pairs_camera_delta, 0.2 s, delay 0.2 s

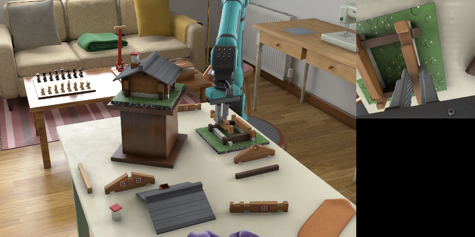R 152 5 1488, 0 91 42, -93 16 -34, 13. Base. Camera 713, 0 -91 -42

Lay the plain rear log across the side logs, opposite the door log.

position x=-1 y=+4 z=+3 rotation rx=+0.0 ry=+0.0 rz=+0.1 grip=-13 | base forward=+0 left=+0 turn_left=+0.0
